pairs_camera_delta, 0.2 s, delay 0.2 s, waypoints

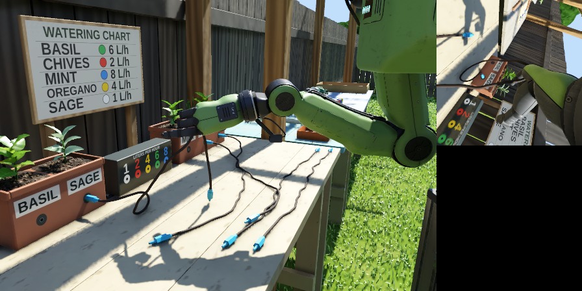R -74 -35 759, -71 13 69, -66 21 -72, 56, tips 16 1 124, 16 99 125, 6 43 74, -10 40 66. Base. Camera 370, 0 -96 -26

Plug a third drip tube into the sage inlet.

position x=+15 y=-60 z=-27 rotation rx=+1.3 ry=-20.2 rz=+16.8 grip=-1 thumb thumb_x=+0 thumb_y=-2 thumb_z=+1 index index_x=+0 index_y=-6 index_z=+1 middle middle_x=+0 middle_y=+0 middle_z=+1 ring ring_x=+0 ring_y=+0 ring_z=+0 | base forward=+0 left=+0 turn_left=+0.0
